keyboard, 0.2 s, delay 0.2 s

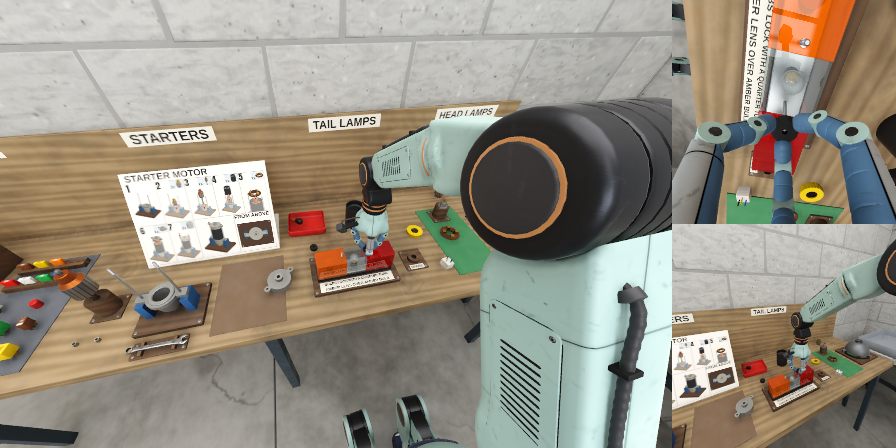R 95 509 432, 0 100 -1, 10 1 99, 19, tips 0 -17 146, 16 9 145, -15 7 145. Base. Camera 615, 0 69 72, 100 0 0

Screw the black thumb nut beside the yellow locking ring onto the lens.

> e24 x15
